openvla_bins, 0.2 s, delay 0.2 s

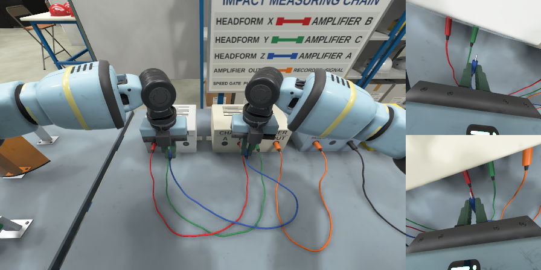R 131 48 499, -1 73 68, 100 5 -4, 11. L -97 55 490, 0 73 69, 100 -4 4, 11. Base. Head 0 44. Camera 468, 0 -73 -69

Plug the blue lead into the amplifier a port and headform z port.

125 127 136 127 127 127 0 127 127 135 126 130 129 0 128 128 128 128 128
